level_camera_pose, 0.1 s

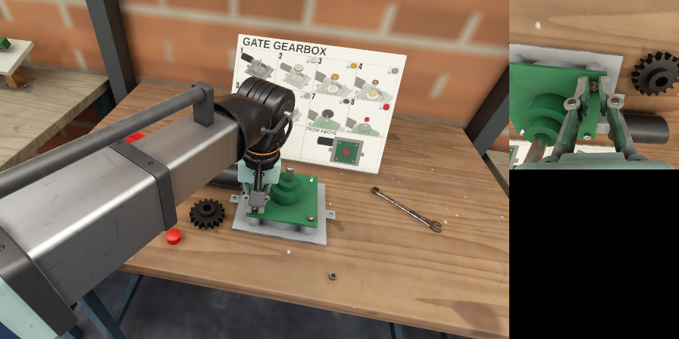R 30 447 381, 0 100 0, -100 0 1, 12. Base. Camera 512, 4 68 74, 100 -6 0
R507612345500600500400500501012 B500500500

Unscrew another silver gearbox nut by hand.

R508612345500600500412500453000
